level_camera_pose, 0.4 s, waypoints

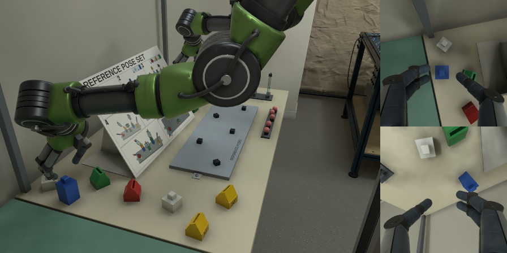R -27 423 1277, -32 92 21, -72 -9 -69, 46, tips 0 -31 144, 12 32 146, -12 32 146. L -304 445 641, -32 92 23, 60 1 80, 49, tips 0 33 144, 12 -34 146, -12 -34 146. Base. Camera 550, 0 47 88, 100 0 0
R493606569468592521428491431046t500500500i500500500m500500500 L424611410468592523560501580049t500500500i500500500m500500500 B500500500

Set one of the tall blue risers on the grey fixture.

R493606569467592522429491430054t500495501i500503501m500503501 L424613410466591521552500585053t500503501i500499501m500499501
